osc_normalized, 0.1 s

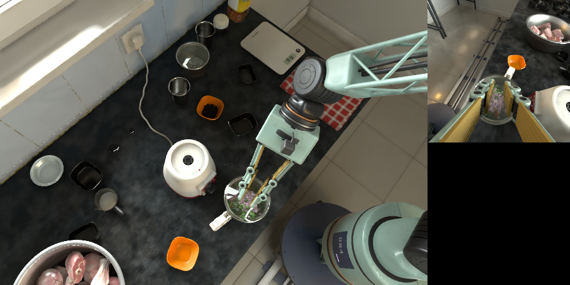R 520 -143 193, 36 55 -75, 84 -54 1, 25. Base. Camera 654 7 966, -5 -36 -93, -100 3 4

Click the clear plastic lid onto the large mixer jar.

[0.000, 0.000, 0.000, 0.000, 0.000, 0.000, 0.88, 0.000, 0.000, 0.000]
